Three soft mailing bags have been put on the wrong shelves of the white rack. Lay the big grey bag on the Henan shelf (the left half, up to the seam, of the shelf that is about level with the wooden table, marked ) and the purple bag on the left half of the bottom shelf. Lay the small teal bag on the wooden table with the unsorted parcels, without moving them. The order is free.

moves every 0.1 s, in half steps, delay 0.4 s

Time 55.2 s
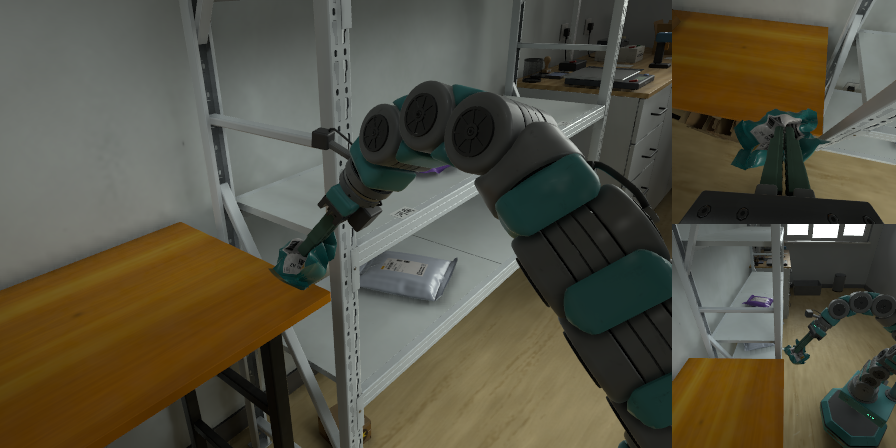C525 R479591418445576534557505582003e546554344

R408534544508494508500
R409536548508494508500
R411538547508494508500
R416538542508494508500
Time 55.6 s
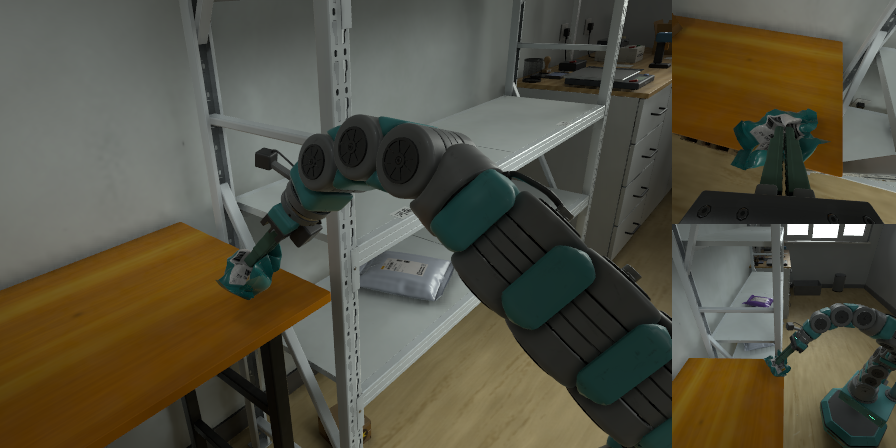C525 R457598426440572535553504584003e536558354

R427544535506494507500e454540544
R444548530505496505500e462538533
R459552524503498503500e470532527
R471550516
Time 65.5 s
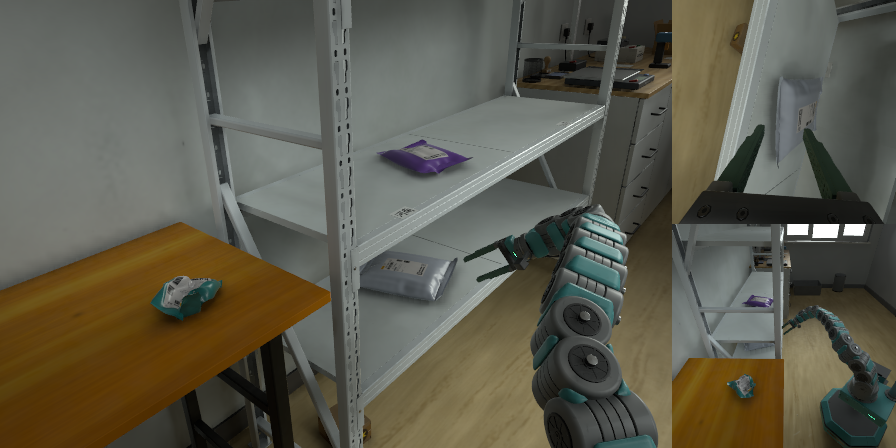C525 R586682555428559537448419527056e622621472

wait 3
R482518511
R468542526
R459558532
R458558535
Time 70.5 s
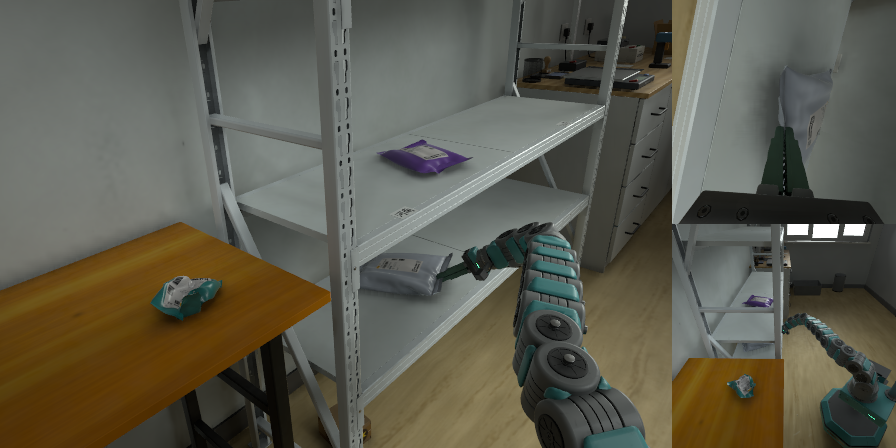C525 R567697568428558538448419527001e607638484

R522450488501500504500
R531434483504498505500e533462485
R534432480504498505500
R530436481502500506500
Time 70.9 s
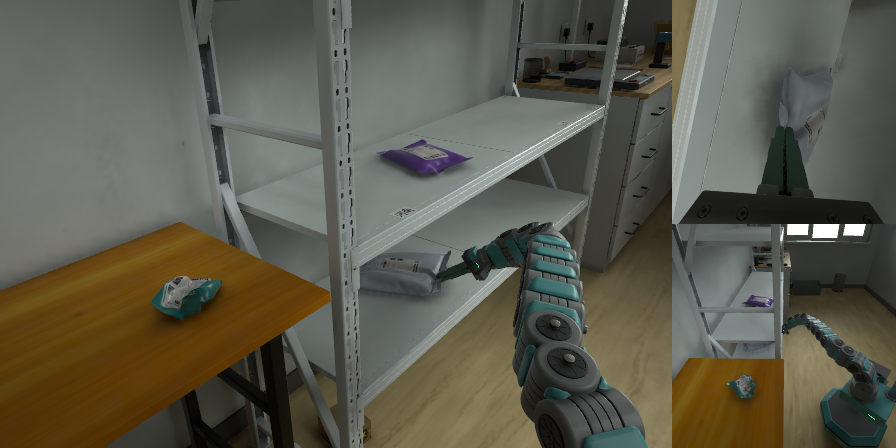C525 R567696568428558538448419527001e608636483

R521452486501500504500
R512474492
hold
hold
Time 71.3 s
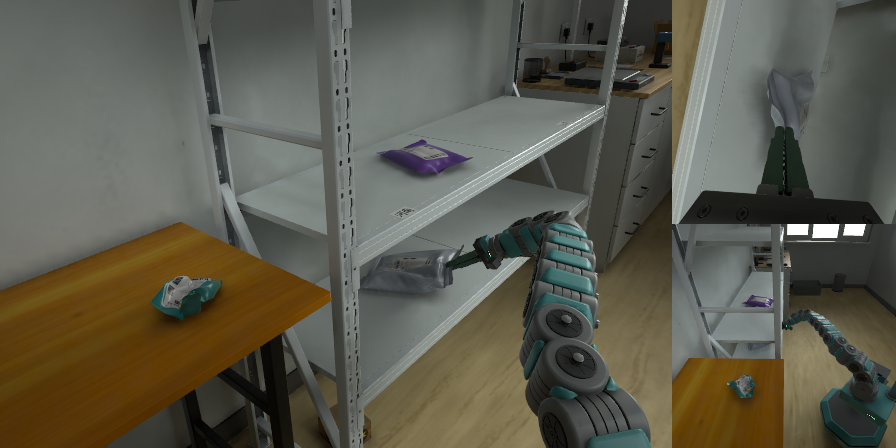C525 R574682565426555539451416525001e615627479

hold
hold
hold
hold
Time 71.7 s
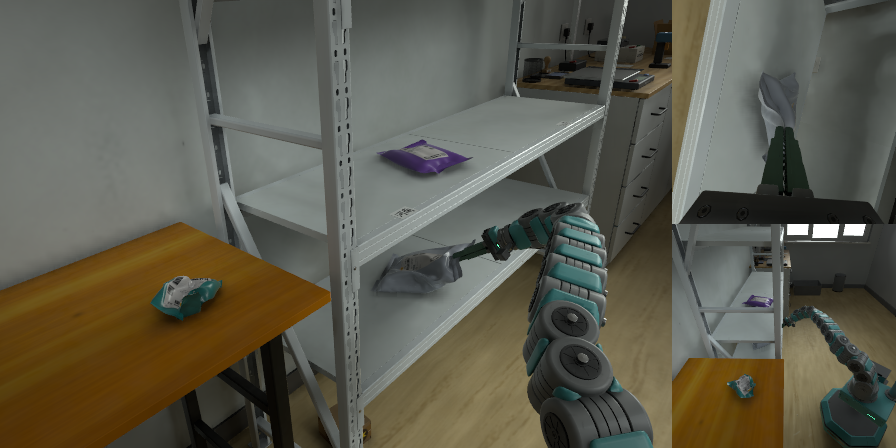C525 R576678563425554539452416525001e616625478

R508476483501502502500
R519452464501506502500
R527428449502508501500e522428438
R527420441502508501500e515440427
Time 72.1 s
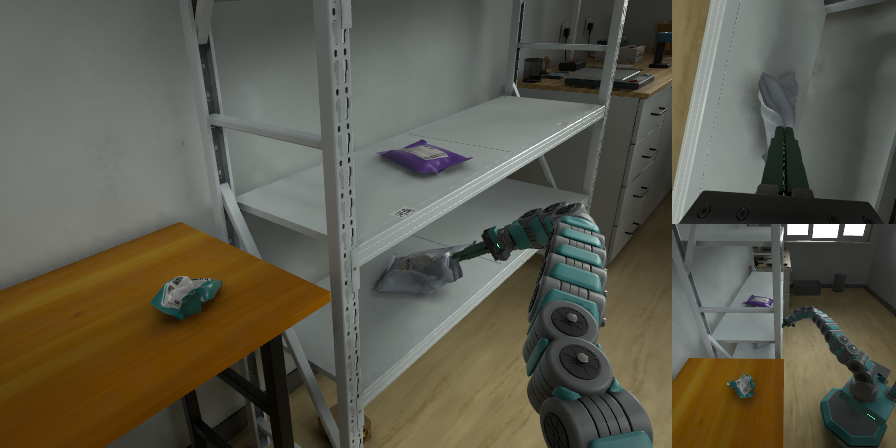C525 R576678563425554539452416525001e616625478

R527424441501510502500e520444424
R526428443501508502500e534440428
R524422444501508502500
R521414442501508502500
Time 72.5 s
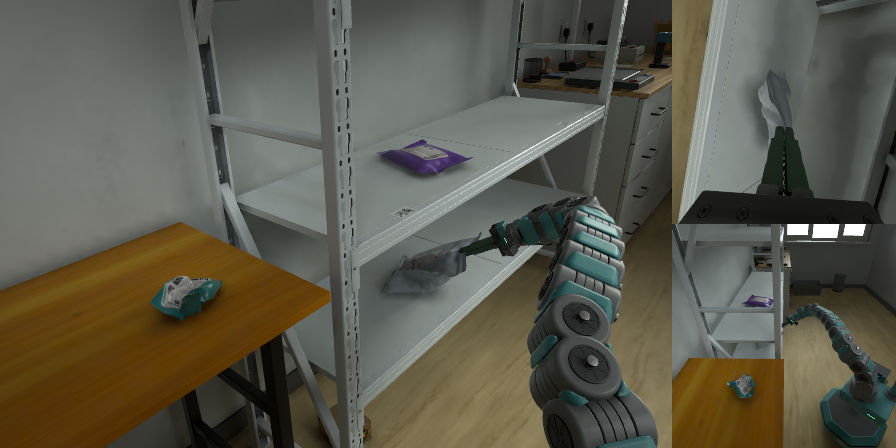C525 R581666555427552544455415526001e620611464

R516406444501506504500
R512404445501506504500
R504406447502506501500
R499400451502504501500
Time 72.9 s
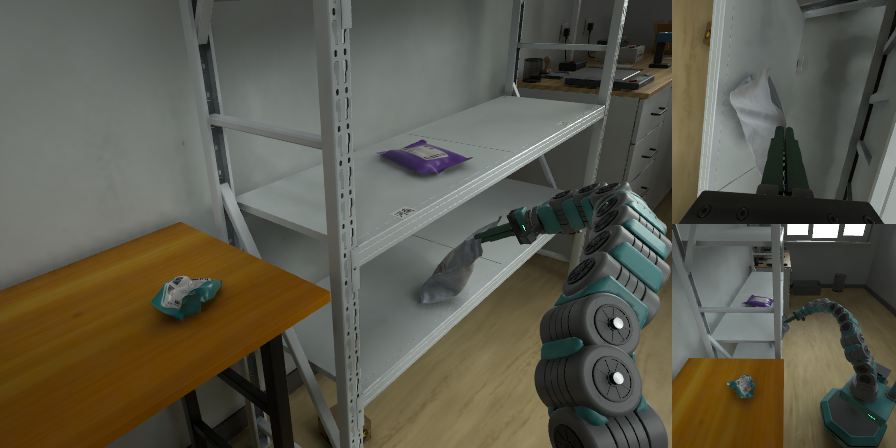C525 R587649542429550550459413528001e629596446

R492400455503502503500
R488400458503502503500
R484396459502502501500
R483398461502502501500
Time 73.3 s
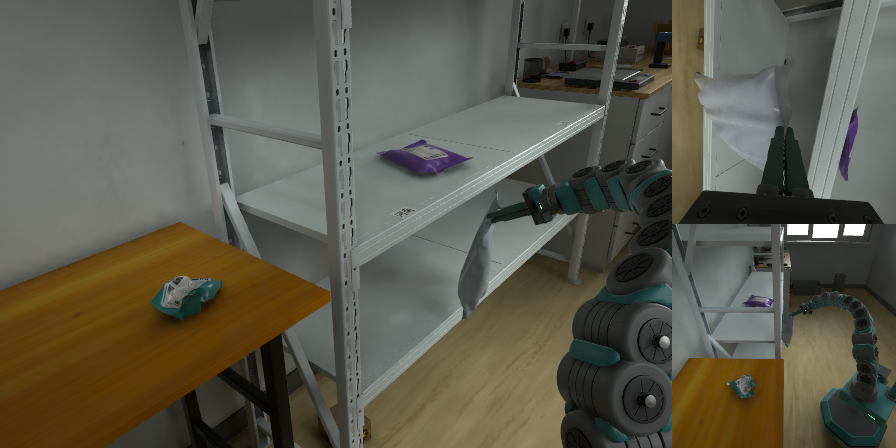C525 R589628530431548555461412529001e633582430

R481398462503502503500
R481396462
R481398462503500503500
R479400460505500503500
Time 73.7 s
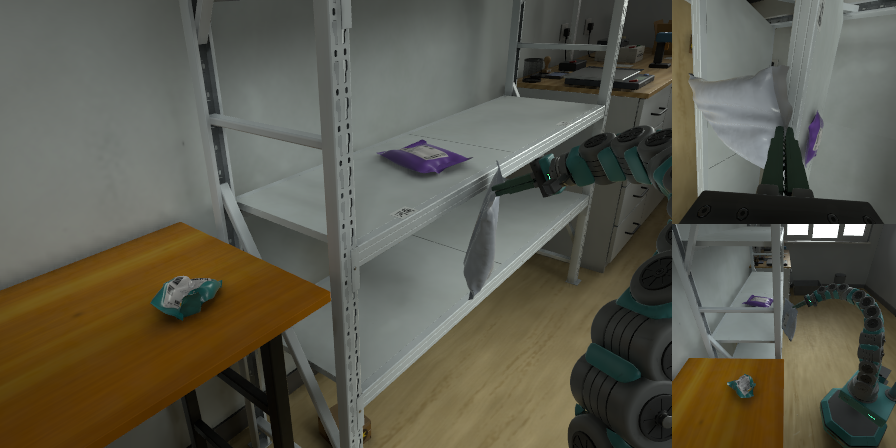C525 R586606521432547557463412528001e631569419

R479398460505502503500
R477398463
R472400466503502503500
R465402470505502505500
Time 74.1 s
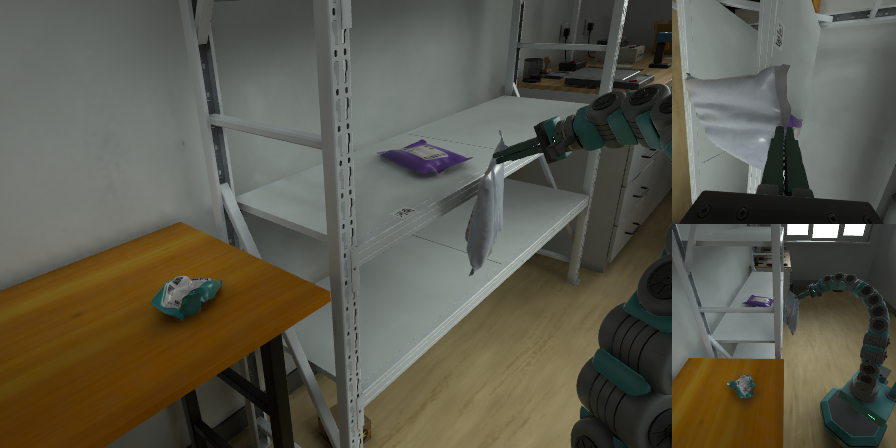C525 R582584513432545559465410527001e627559410

R451404480506502507500
R438412492506502507500
R421430507508502508500
R410444521509502510500
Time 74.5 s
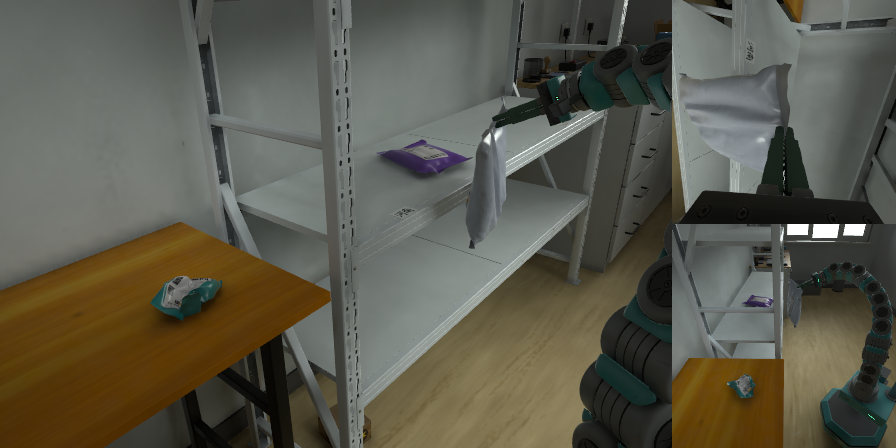C525 R577561505433542561467409526001e620550404

R403460533509502510500
R404478543510502512500
R403492548510500512500
R404500551509500510500
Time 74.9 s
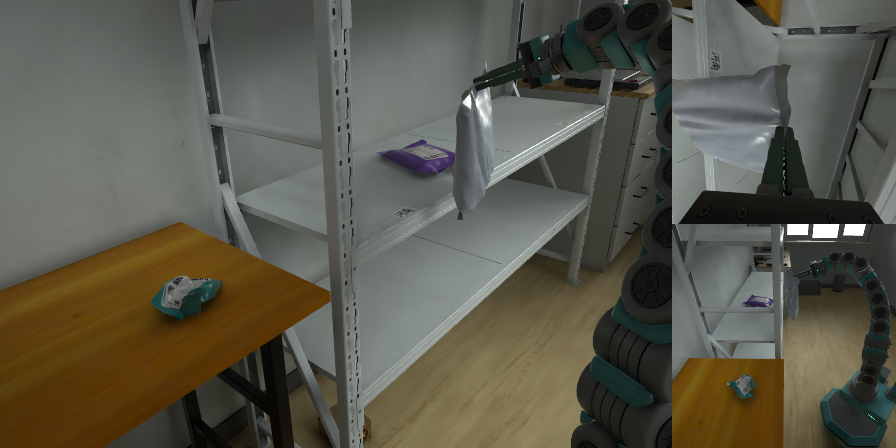C525 R562544505432536564471407522001e609546407

R405504553509502510500
R407504553510502512500
R406502551510502512500
R406504551509502510500
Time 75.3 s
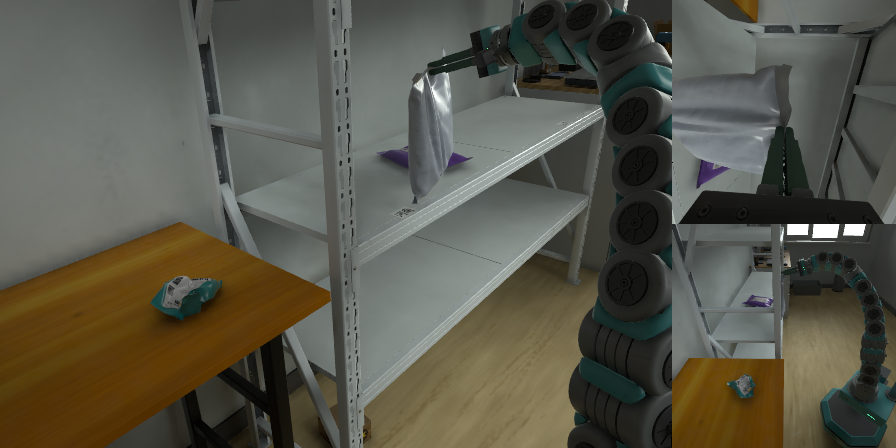C525 R541540515430528566478404517001e596547416

R407504553509502510500
R407504553510502512500
R409504554511502511500
R409502552511502509500
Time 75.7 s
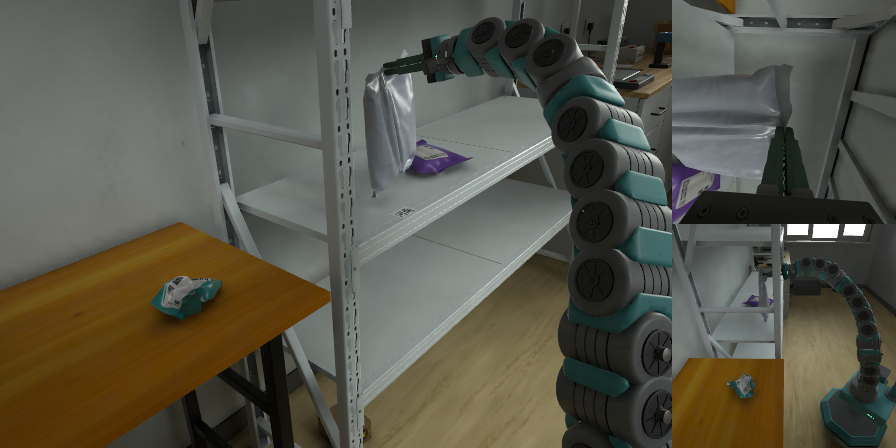C525 R519541527429519568485402512001e582552427

R416502548509502510500e427546560
R426500541507500510500e441548556
R443500534507500509500e444554553
R464512512e470526512
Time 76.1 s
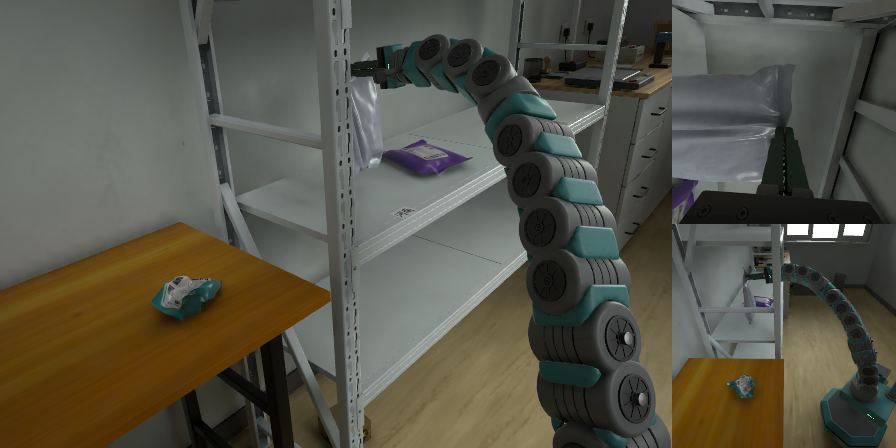C525 R498542539428510569492400506001e565561440

R493528490501502502500
R523536469498502499500
R542538455495500495500
R550546447492500492500
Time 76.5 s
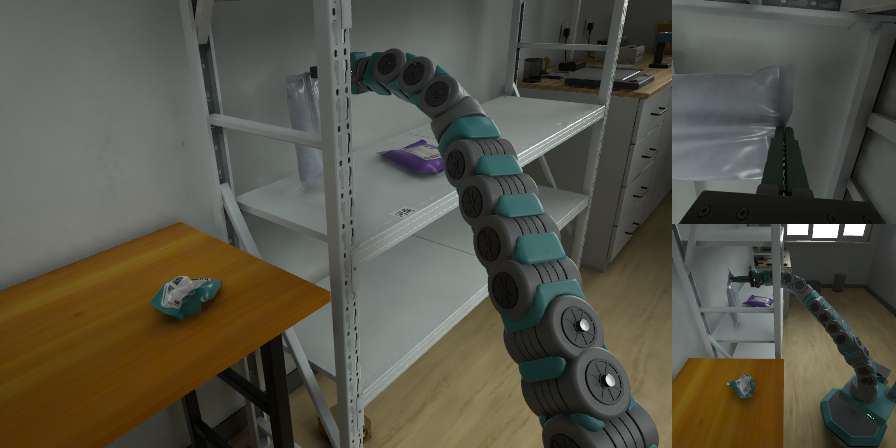C525 R482544548428503569497400502001e554570448

R555552445491500490500
R555556443488498487500
R560560446486500485500
R559570444485500483500
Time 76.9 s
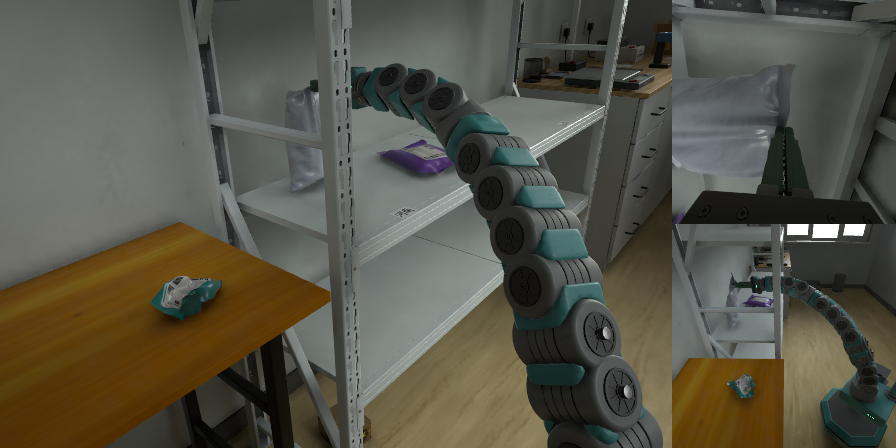C525 R488552541429506570496400505001e565562436

R557578445482500480500
R552582448480500479500
R546586456480500479500
R538590467478500479500
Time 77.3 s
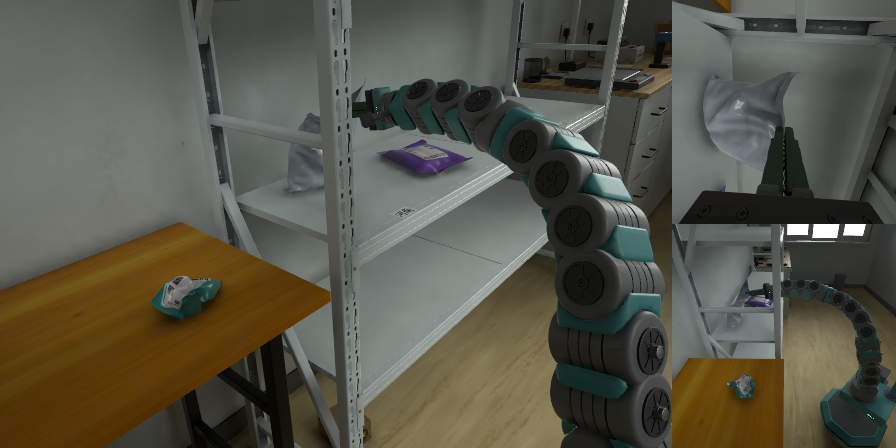C525 R500566528430518569487402513001e579557424

R528586474478500479500
R519582480480500479500
R513568488483500482500
R508548490488500487500
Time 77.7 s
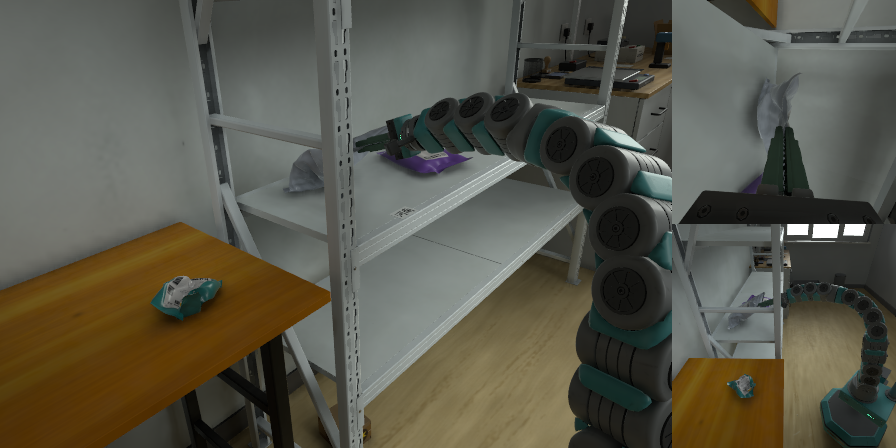C525 R511585517434537565473407526001e583555416

R503524495
R501504498
hold
hold
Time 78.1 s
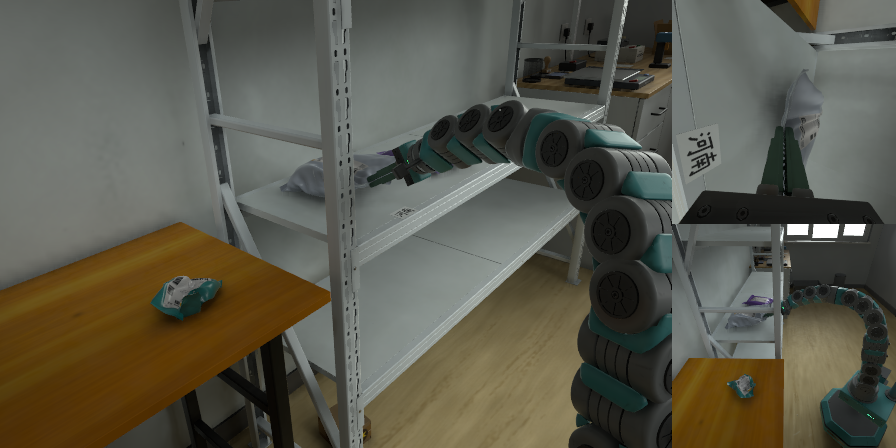C525 R515602514440554559461416538001e580555416

hold
hold
hold
hold
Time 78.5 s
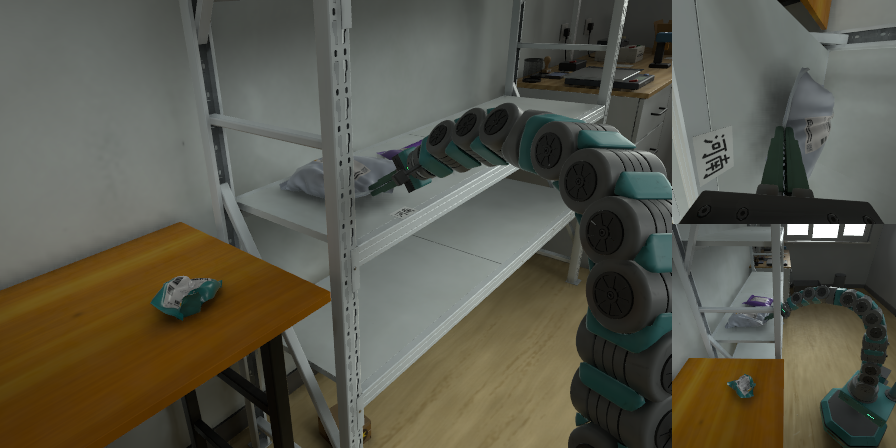C525 R516604513441556558460417539001e579555416

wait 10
R499498498500500500540
R499498498500500500540
R499498498500500500540
R499498498500500500540
R499498498500500500536
hold
hold
hold
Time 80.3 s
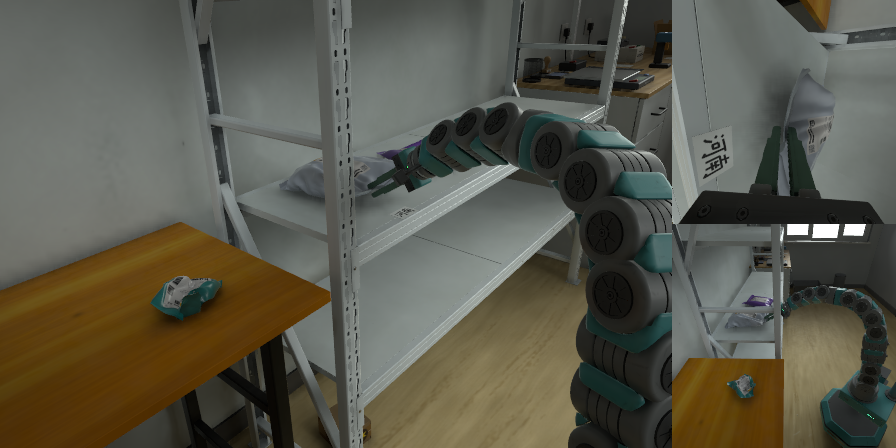C525 R516604513441556558460417539019e579555416

hold
hold
hold
hold
